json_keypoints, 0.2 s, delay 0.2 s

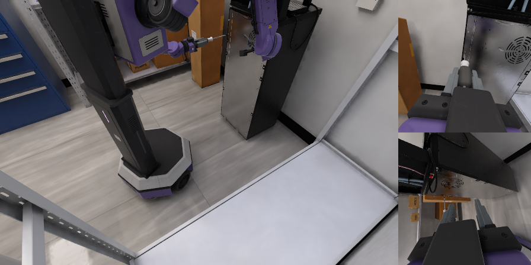R 440 -444 895, 80 32 -50, -21 -64 -74, 47. L 593 1 768, 92 -39 -1, -39 -92 -4, 29. Base. Camera -403 -727 1312, 51 41 -76, 60 -80 -3
{"right": {"points": [343.9, -482.3, 955.6, 447.5, -423.0, 919.8, 433.4, -466.0, 870.4]}, "left": {"points": [482.1, 47.2, 768.8, 583.3, -21.8, 766.4, 602.4, 23.7, 768.6]}, "base": [0.0, 0.0, 0.000]}

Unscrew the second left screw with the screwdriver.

{"right": {"points": [344.0, -482.4, 955.5, 447.5, -423.1, 919.7, 433.4, -466.0, 870.4]}, "left": {"points": [485.5, 45.9, 769.1, 588.6, -18.6, 767.8, 603.9, 18.0, 768.6]}}
